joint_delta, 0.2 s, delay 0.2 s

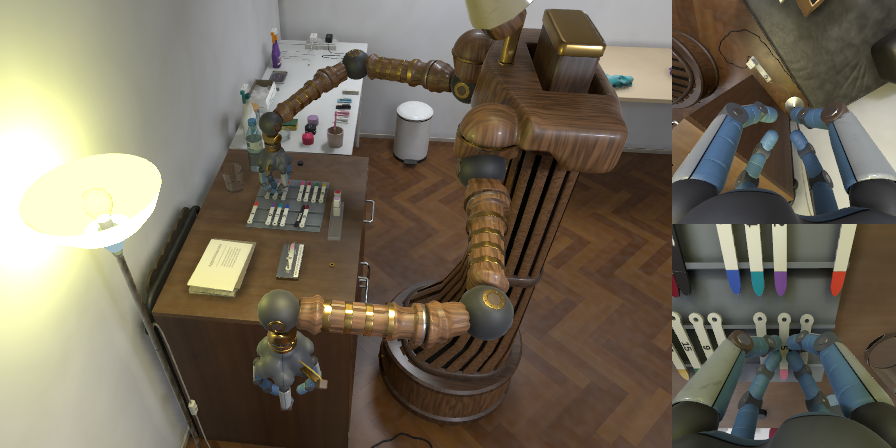R joints 31 86 -103 85 87 -77 98, 752 -130 874, 0 0 -100, 72 -69 0, 16, tips 0 -18 178, 18 1 179, 1 18 178, -18 -1 178. L joints 93 84 -82 87 83 -98 -87, 502 780 1018, 0 0 -100, -17 99 0, 33, tips 0 26 179, 26 0 179, 0 -26 178, -27 0 179. Torso joints 319. Base. Camera 311 1361 2062, 10 -74 -67, -99 -14 0

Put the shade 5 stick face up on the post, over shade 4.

R500502498501502501501484t500505497i492499496m499492496r507501496 L500499499500499501500501t500500500i500500500m500500500r500500500 T502 B500500500
